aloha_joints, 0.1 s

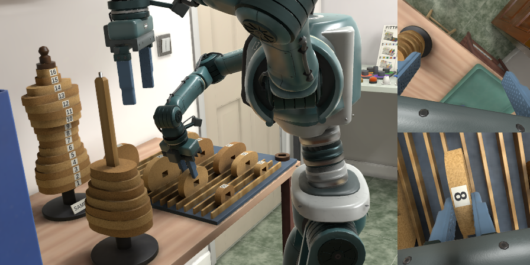R joints 72 38 -99 110 73 -97 12, 350 -192 90, -16 -32 -93, -90 44 0, 21. L joints -2 120 32 114 -50 101 -143, 316 327 468, 0 0 -100, 0 100 0, 110. Torso joints 488. Base. Camera 64 1143 654, 18 -94 -31, -98 -16 -8
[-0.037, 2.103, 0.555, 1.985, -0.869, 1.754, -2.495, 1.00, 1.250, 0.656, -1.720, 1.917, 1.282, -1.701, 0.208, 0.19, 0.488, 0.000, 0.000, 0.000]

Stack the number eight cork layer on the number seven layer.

[-0.037, 2.103, 0.555, 1.985, -0.869, 1.754, -2.495, 1.00, 1.253, 0.657, -1.719, 1.920, 1.285, -1.703, 0.209, 0.00, 0.488, 0.000, 0.000, 0.000]
